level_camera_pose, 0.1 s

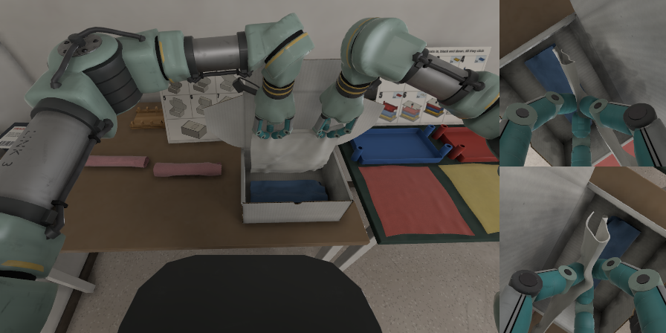R 198 377 435, 0 97 26, 2 26 -97, 5, tips 0 -5 145, 10 8 147, -10 8 147. L 53 376 431, -1 97 26, -3 -26 97, 5, tips 0 5 145, 10 -8 147, -11 -8 147. Base. Head 0 50. Camera 624, 0 77 64, 100 0 0
R549594359500597526502526403005t500500500i500500500m500500500 L513594358499597526497474597005t500500500i500500500m500500500 B500500500 E500500

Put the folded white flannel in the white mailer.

R549599360500596529502529404000t500504498i500498499m500498499 L513599359499596529497471596000t500496498i500502499m501502499
